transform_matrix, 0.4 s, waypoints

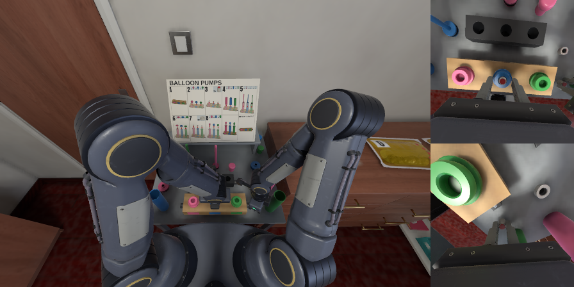R 261 -195 25, -9 -15 -98, 87 -50 -1, 16. L 271 0 87, 17 0 -98, 0 -100 0, 42. Base. Camera 48 -1 744, 63 0 -78, 0 -100 0
right matrix: 0.490 0.867 -0.094 0.261 0.854 -0.499 -0.150 -0.195 -0.177 -0.007 -0.984 0.025; gripper: 0.016
left matrix: 0.985 0.000 0.174 0.271 0.000 -1.000 0.000 0.000 0.174 0.000 -0.985 0.087; gripper: 0.042
base: 0.000 0.000 0.000

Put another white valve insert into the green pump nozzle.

right matrix: 0.489 0.867 -0.094 0.262 0.854 -0.498 -0.149 -0.196 -0.176 -0.007 -0.984 0.026; gripper: 0.000
left matrix: 0.985 0.000 0.175 0.271 0.000 -1.000 0.000 0.000 0.175 0.000 -0.985 0.103
